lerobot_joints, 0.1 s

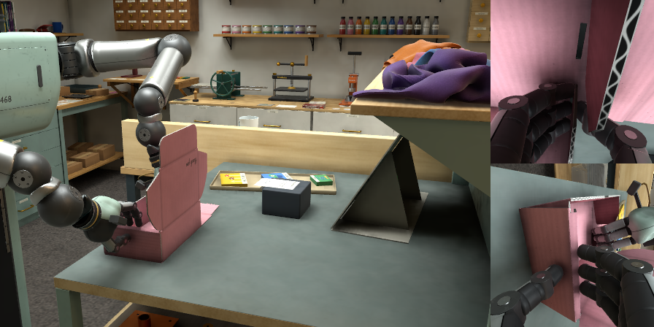R joints 85 51 -109 84 -30 48 43, 565 -149 926, -7 85 -52, -8 52 85, 16, tips 0 -19 145, 23 14 146, 0 14 146, -23 14 146. L joints 98 20 -116 103 -64 -20 90, 573 82 875, 39 3 -92, -14 99 -3, 0, tips 0 10 145, 23 -5 142, 0 -6 146, -23 -7 146. Torso joints 735. Base. Camera 1223 -973 1352, -40 88 -26, 91 41 0
{"right_j1.pos": 85.2, "right_j2.pos": 51.3, "right_j3.pos": -109.0, "right_j4.pos": 84.0, "right_j5.pos": -29.7, "right_j6.pos": 48.1, "right_j7.pos": 42.9, "right_grip.pos": 12, "right_thumb_x.pos": 0.0, "right_thumb_y.pos": -19.4, "right_thumb_z.pos": 145.4, "right_index_x.pos": 23.0, "right_index_y.pos": 14.1, "right_index_z.pos": 145.9, "right_middle_x.pos": 0.0, "right_middle_y.pos": 14.0, "right_middle_z.pos": 145.6, "right_ring_x.pos": -23.0, "right_ring_y.pos": 14.1, "right_ring_z.pos": 145.6, "left_j1.pos": 97.9, "left_j2.pos": 19.9, "left_j3.pos": -115.9, "left_j4.pos": 102.6, "left_j5.pos": -63.8, "left_j6.pos": -20.4, "left_j7.pos": 89.6, "left_grip.pos": 0, "left_thumb_x.pos": 0.0, "left_thumb_y.pos": 9.6, "left_thumb_z.pos": 144.8, "left_index_x.pos": 23.0, "left_index_y.pos": -5.2, "left_index_z.pos": 142.4, "left_middle_x.pos": 0.0, "left_middle_y.pos": -6.4, "left_middle_z.pos": 145.5, "left_ring_x.pos": -23.0, "left_ring_y.pos": -6.6, "left_ring_z.pos": 146.2, "t1.pos": 734.6, "forward.pos": 0.0, "left.pos": 0.0, "turn_left.pos": 0.0}

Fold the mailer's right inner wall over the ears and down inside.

{"right_j1.pos": 87.3, "right_j2.pos": 52.1, "right_j3.pos": -108.6, "right_j4.pos": 86.6, "right_j5.pos": -31.5, "right_j6.pos": 44.8, "right_j7.pos": 44.1, "right_grip.pos": 15, "right_thumb_x.pos": 0.0, "right_thumb_y.pos": -23.4, "right_thumb_z.pos": 144.4, "right_index_x.pos": 23.0, "right_index_y.pos": 9.0, "right_index_z.pos": 142.8, "right_middle_x.pos": 0.0, "right_middle_y.pos": 13.0, "right_middle_z.pos": 144.6, "right_ring_x.pos": -23.0, "right_ring_y.pos": 17.1, "right_ring_z.pos": 145.5, "left_j1.pos": 96.9, "left_j2.pos": 19.6, "left_j3.pos": -116.9, "left_j4.pos": 102.3, "left_j5.pos": -63.2, "left_j6.pos": -21.9, "left_j7.pos": 89.3, "left_grip.pos": 0, "left_thumb_x.pos": 0.0, "left_thumb_y.pos": -3.1, "left_thumb_z.pos": 139.2, "left_index_x.pos": 23.0, "left_index_y.pos": -1.4, "left_index_z.pos": 143.7, "left_middle_x.pos": 0.0, "left_middle_y.pos": -1.1, "left_middle_z.pos": 143.9, "left_ring_x.pos": -23.0, "left_ring_y.pos": -0.1, "left_ring_z.pos": 143.4, "t1.pos": 733.8, "forward.pos": 0.0, "left.pos": 0.0, "turn_left.pos": 0.0}
